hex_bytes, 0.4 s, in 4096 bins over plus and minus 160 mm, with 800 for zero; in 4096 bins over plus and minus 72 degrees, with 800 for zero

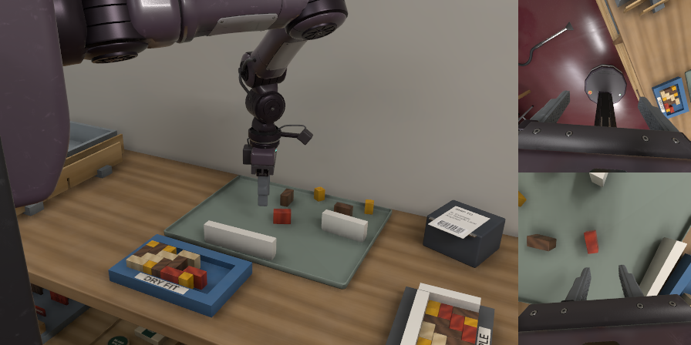R 14 527 1054, 0 100 -1, -9 -1 -100, 44. L -574 213 797, 0 100 0, 85 0 52, 110. Base. Camera 1470, 0 41 91, 100 -1 0

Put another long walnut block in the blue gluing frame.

9D53918667FB7FB9D8988804804801800800800000800800800
